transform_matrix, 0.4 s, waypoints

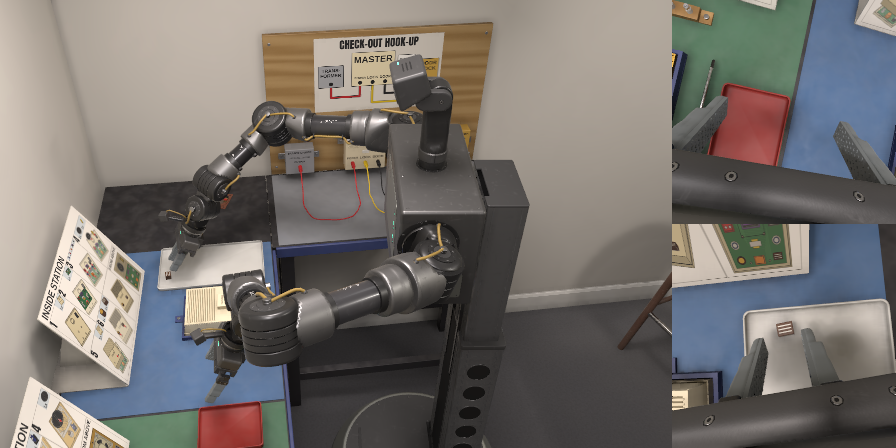R 732 -203 60, 50 13 -86, 26 -97 0, 36. L 547 283 154, 47 6 -88, 13 -99 0, 110. Base. Camera 276 1252 1382, -1 -78 -63, -100 1 0
right matrix: 0.829 0.257 0.496 0.732 0.219 -0.966 0.134 -0.203 0.514 -0.002 -0.858 0.060; gripper: 0.036
left matrix: 0.875 0.131 0.466 0.547 0.115 -0.991 0.061 0.283 0.470 0.000 -0.883 0.154; gripper: 0.110
base: 0.000 0.000 0.000

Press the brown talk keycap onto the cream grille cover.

right matrix: 0.829 0.257 0.497 0.738 0.219 -0.966 0.134 -0.202 0.514 -0.002 -0.858 0.050
